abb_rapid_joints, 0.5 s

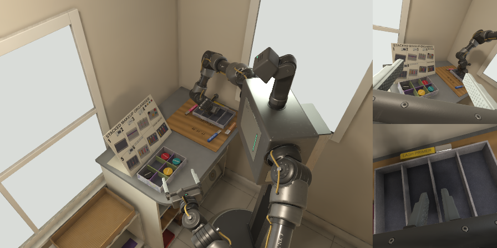R joints 54 72 -120 94 -62 -30 73, 131 -659 56, -41 -46 -79, -75 67 0, 24. L joints 39 59 -51 128 -20 14 -111, 435 114 425, 18 -98 -7, -98 -19 8, 110. Torso joints 904. Base. Camera 479 778 1381, -8 -71 -70, -99 11 0
T_ROB_R: MoveAbsJ [53.6,71.9,-120.1,93.6,-62.5,-30.3,72.6], vmax, fine, tool0;
T_ROB_R: g_MoveTo 24.4;
T_ROB_L: MoveAbsJ [38.9,58.8,-51.5,127.9,-19.8,13.9,-110.6], vmax, fine, tool0;
T_ROB_L: g_MoveTo 110.0;
Set_torso [903.6];
Set_base [0.0,0.0,0.0];

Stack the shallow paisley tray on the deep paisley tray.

T_ROB_R: MoveAbsJ [50.5,70.3,-120.4,89.7,-57.9,-29.5,70.3], vmax, fine, tool0;
Set_base [0.0,-0.1,0.0];
